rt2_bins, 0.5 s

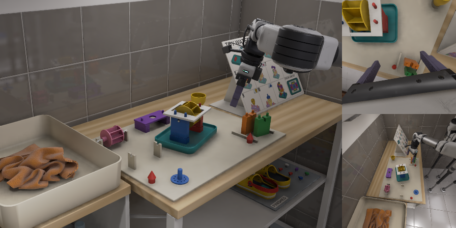R 619 77 142, 23 10 -97, 38 -93 -1, 110. Base. Camera 28 1183 590, 57 -73 -38, -78 -62 2

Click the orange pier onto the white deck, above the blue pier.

0 109 101 123 126 132 55 0 128 128 128
